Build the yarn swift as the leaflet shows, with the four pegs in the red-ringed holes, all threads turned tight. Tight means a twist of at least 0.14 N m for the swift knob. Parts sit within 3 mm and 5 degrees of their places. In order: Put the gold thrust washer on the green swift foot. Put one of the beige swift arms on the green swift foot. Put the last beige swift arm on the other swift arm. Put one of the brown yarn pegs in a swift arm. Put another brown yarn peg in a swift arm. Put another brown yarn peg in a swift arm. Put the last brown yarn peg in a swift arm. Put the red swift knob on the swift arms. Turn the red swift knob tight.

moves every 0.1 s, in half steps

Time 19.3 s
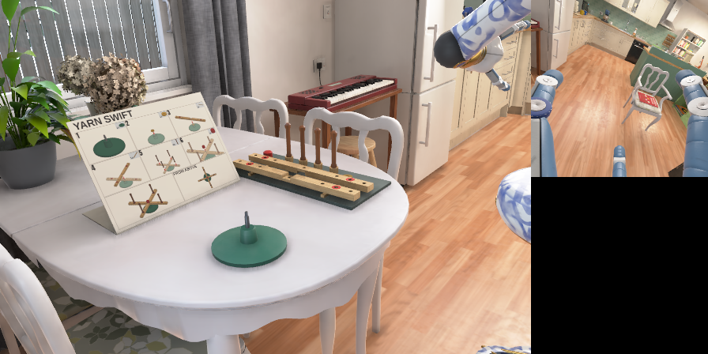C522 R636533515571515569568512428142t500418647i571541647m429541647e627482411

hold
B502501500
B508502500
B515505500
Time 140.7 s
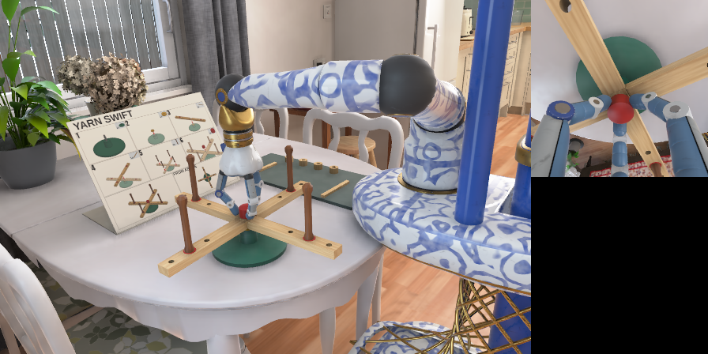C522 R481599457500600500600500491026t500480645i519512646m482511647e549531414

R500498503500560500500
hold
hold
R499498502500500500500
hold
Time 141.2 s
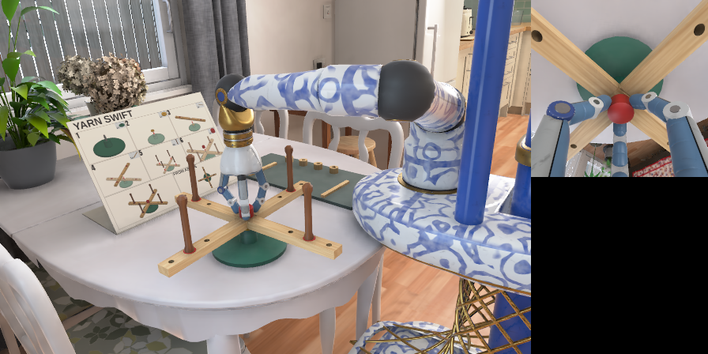C522 R481599458501600500590499456026t500480645i519512646m482511647e549532414

Rt500507497i489494495m512492494
R499498502500498500500t500502499i496498498m504497498
R499498502500494500500t500499500i501500500m499500500
R502498501500492500500t500499500i501500500m499500500
R502500501500488500500t500498500i501500500m499501500
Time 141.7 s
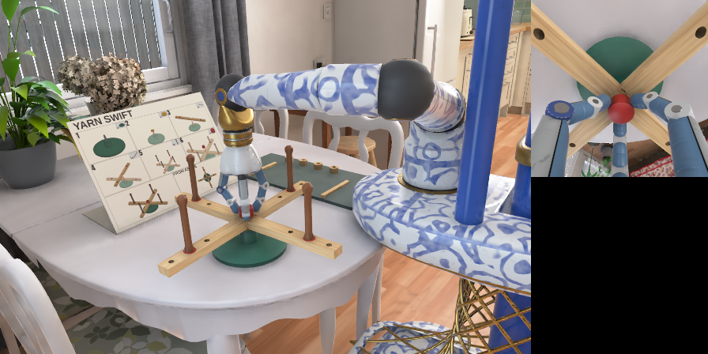C522 R481599458501600500591499458029t500479646i520513646m481512647e549532414

R500500500500474500500t500498500i502501500m499501500
R500498500500454500500t500497500i503501500m498502500
R500498500500428500500t500498500i502501500
R502500501499406502500
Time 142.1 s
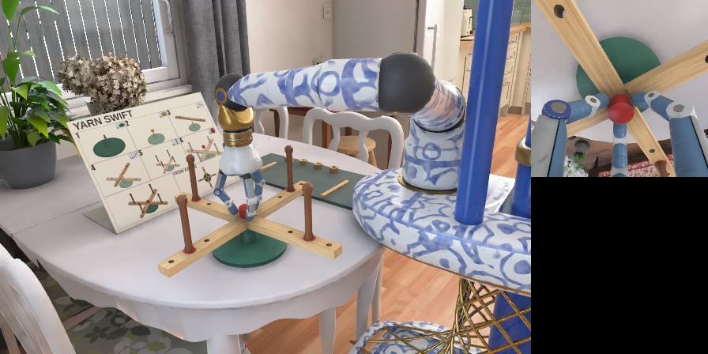C522 R481599458501600500599499484034t500476646i522513646m479513647e549529415

R502500501499396502500t500499500m498501499e503478508
R500498500500396500500t500498501
R500500500500396500500t500498501i501500500m498500500
R500500500499396502500t500498501
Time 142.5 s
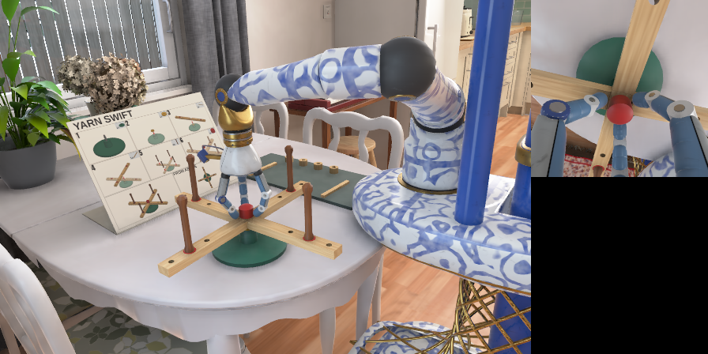C522 R481599458501600500575499566038t500474646i523514646m477514646e550523417

R500498500497396500500
R500498500498396499500
R500500500499396502500
R501500498499396502500e504474514
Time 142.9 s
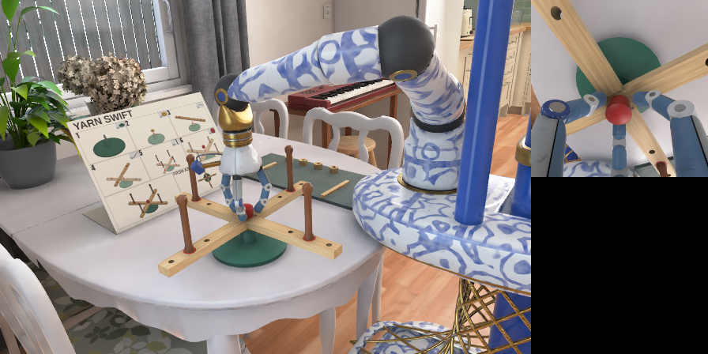C522 R481599458501600500515500599039t500473647i524514646m476514647e551516421

R502498501500394500500
R500498500500396500500
R500498500497396500500
R500500500497396500500
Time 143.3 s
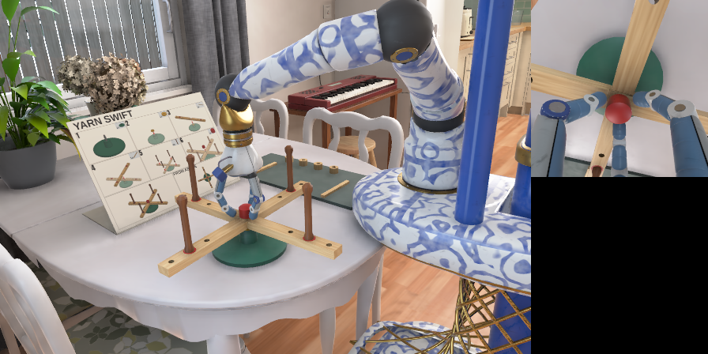C522 R481599458501600500432500573039t500473647i524514646m476514647e551510426

R500500500499396502500
R500498500499396502500
R500498500500396500500
R500498500500396500500
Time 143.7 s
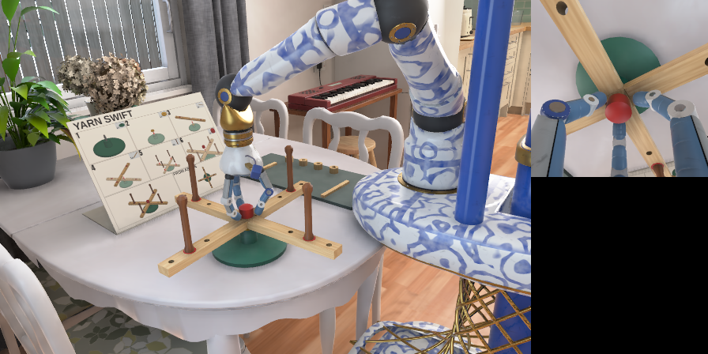C522 R481599458501600500400501502039t500473647i524514646m476514647e551503432

R500498500500396500500
R502500501498396499500
R500500500497396500500
R500498500499396502500
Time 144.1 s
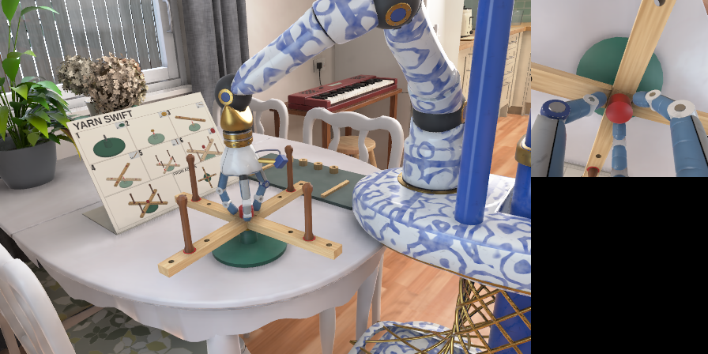C522 R481599458501600500429500430039t500473647i524514646m476514647e550498439

R500498500500396500500e500490516
R500498500500396500500e499500502
R500500500498396499500e500498503
R502500501497396500500e500498506
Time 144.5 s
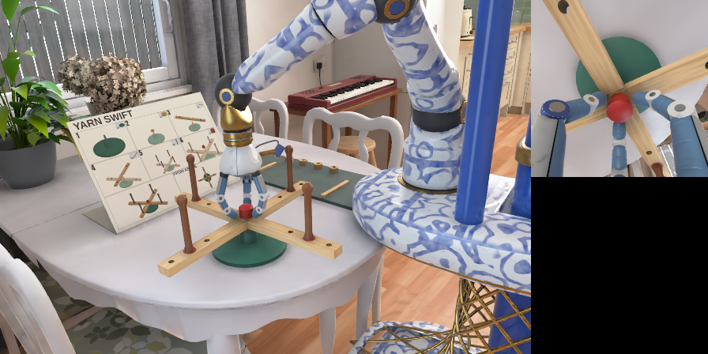C522 R481599458501600500501500400039t500473647i524514646m476514647e550496442

R500500500499396502500e501500498
R500500500499404502500
R500500500500440500500
R500498500500480500500
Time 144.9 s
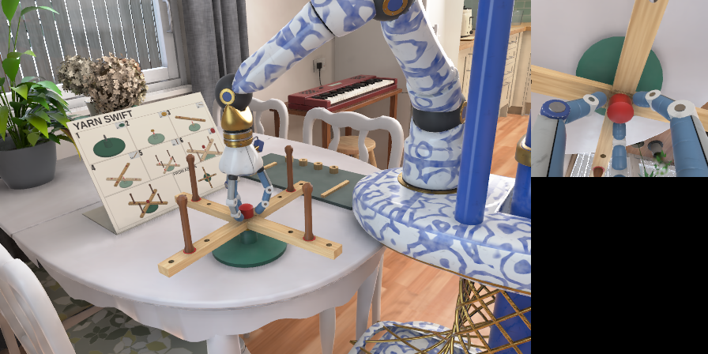C522 R481599458501600500561500421039t500473647i524514646m476514647e550495443

hold
R500500500500500500500
hold
Rt500503500i498499500m503499500
R502500501500502500500t500505500i496498500m505497500
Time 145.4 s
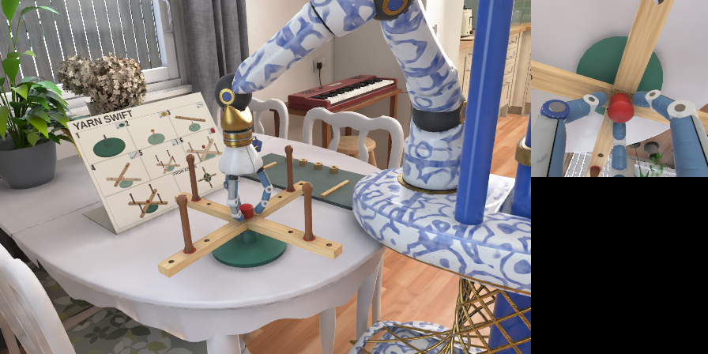C522 R481599458501600500562500422039t500473647i524514646m476514647e550495444

R502500501500504500500t500505500
R500498500500506500500t500505500i496498500m505497500
R500498500500506500500t500505500i496498500m505497500
R500500500500510500500t500501500i500499500m503499500
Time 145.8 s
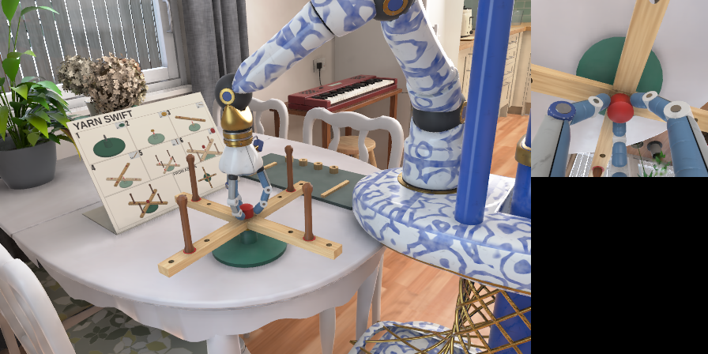C522 R481599458501600500560500420030t500478647i521512647m481511647e550495443

R500500500500514500500t500506497i493496496m508496496
R500500500500528500500t500511494i486492493m514491492
R500500500500546500500t500512495i485493493
R500498500501572498500m512491493
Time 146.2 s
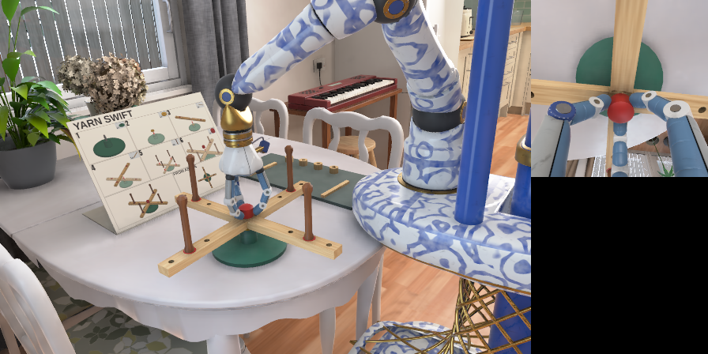C522 R481599458501600500545500411026t500480646i520511646m483511646e550497441

R502498501501592498500
R501498498502602501500t500512494i484492492m513490492
R501498498502604501500t500514493i482491491m515489491
R500498500501604498500t500515493i480491490m517489490
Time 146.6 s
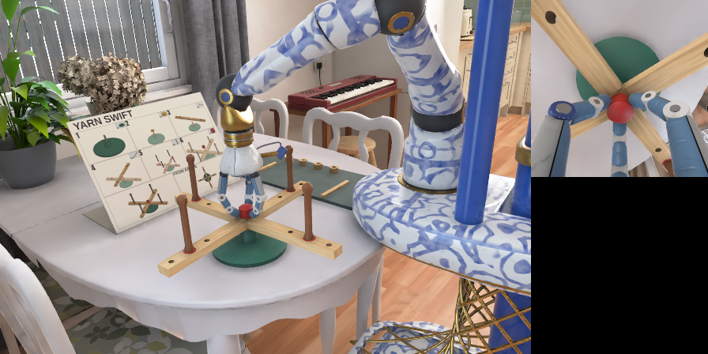C522 R481599458500600500467500406026t500479646i519510646m483510646e551501434

R500498500501604498500i481491491
R500498500500604500500
R500498500500604500500
R498498499500604500500
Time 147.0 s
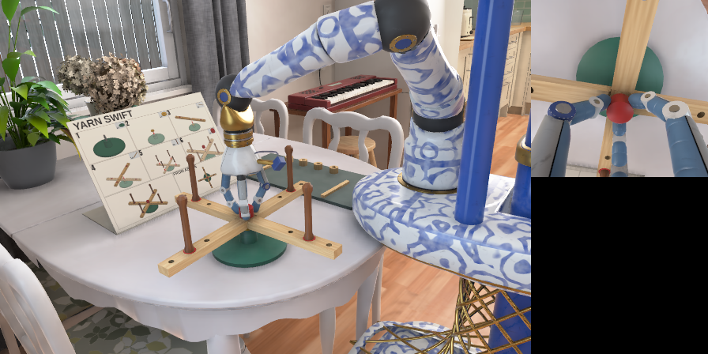C522 R481599458501600500410501457026t500479646i519510646m483510646e551508428

R498498499501604498500
R498498499501604498500e498538472
R498498499502604501500
R498498499502604501500
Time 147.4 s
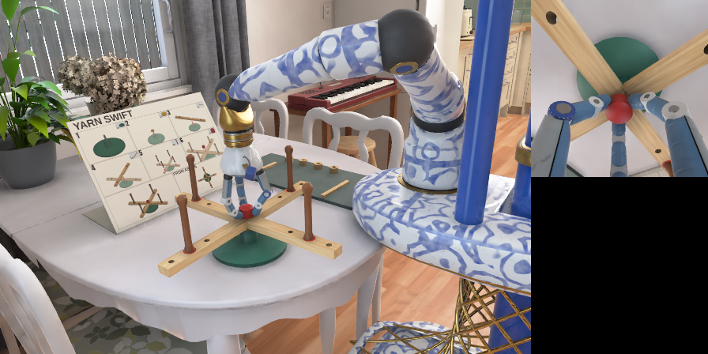C522 R481599458501600500406501534026t500479647i518510646m482509646e551515422

R497498500500604500500
R497498500501604498500
R499498502503604500500
R499498502502604501500t500516492i484491491
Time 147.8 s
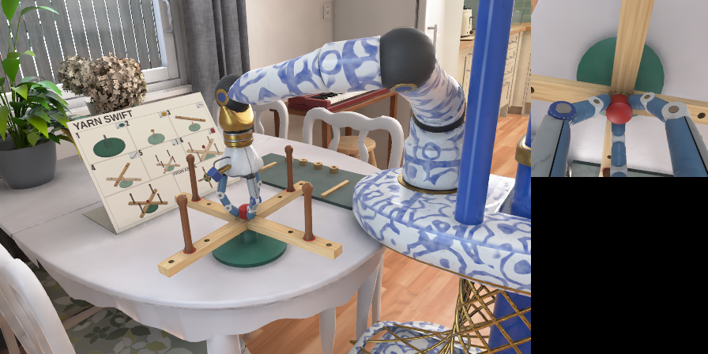C522 R482600458501600500459500591026t500479647i518511646m481509646e550522418

R499498502500604500500e496532486
R497498500501604498500
R497498500501604498500e498510496
R497498503502604501500
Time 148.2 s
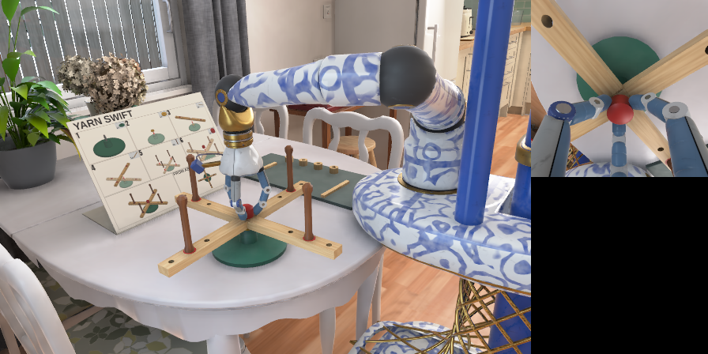C522 R481600457501600500536500593026t500480646i518512646m482510646e550527416

R497498503503604500500t500514494i484489491m519489489e500506497
R497498503501604498500e499494504
R499498504500604500500i481491491m517486490
R499498504503606500500i480494491m515482490e498504499
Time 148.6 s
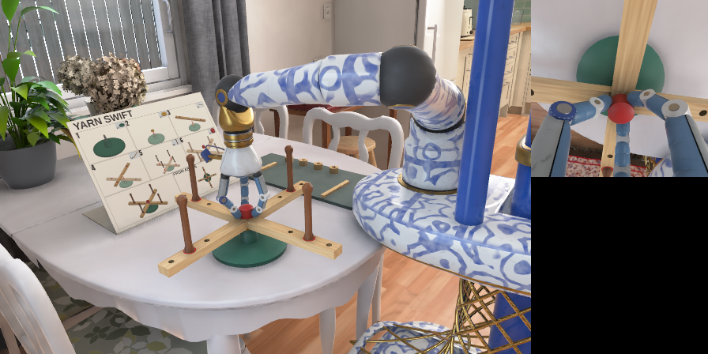C522 R481600457501600500591500541026t500480646i521507646m485515646e550528415

R499498504503606500500i478497490m513481490e500492503
R500498503500606500500t500514493i478501491m511477490
R502498501501598498500i478506492m508472489
R500498500501562498500i479511493m507470489
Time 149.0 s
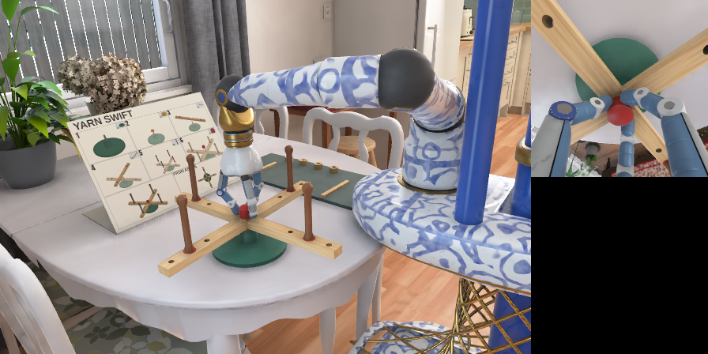C522 R481600458501600500596499474025t500481646i519499644m489520645e549529415

R500496497500524500500t501514493i480513494
hold
hold
hold
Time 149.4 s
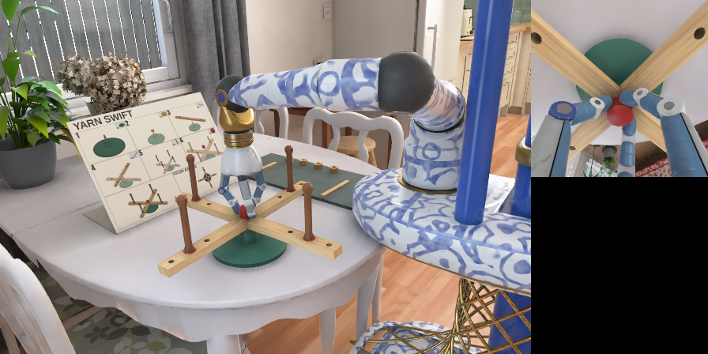C522 R481600458501600500590499457024t500481646i518499643m491521645e549529415

Re497526492
Re492554485
R498496496e491562486
Rt501512494i484507495m508475491e491562489
